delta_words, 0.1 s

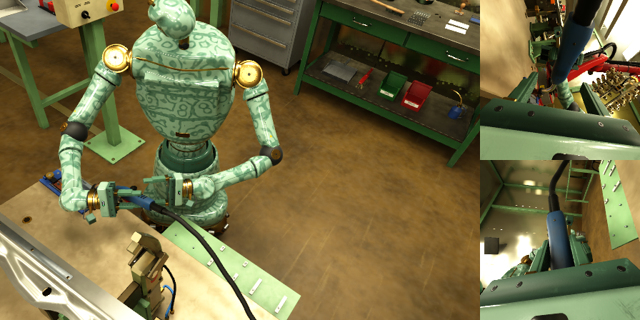R -232 974 762, 100 -5 7, 6 95 -32, 35. L -213 993 809, -95 -11 -31, -1 -94 34, 80. Base. Camera 1824, 8 70 71, 99 -11 0

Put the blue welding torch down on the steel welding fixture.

R right 2 up 3 away 5 tipnear 1 close 35 L left 2 away 4 tipnear 1 tipright 1 B500500500
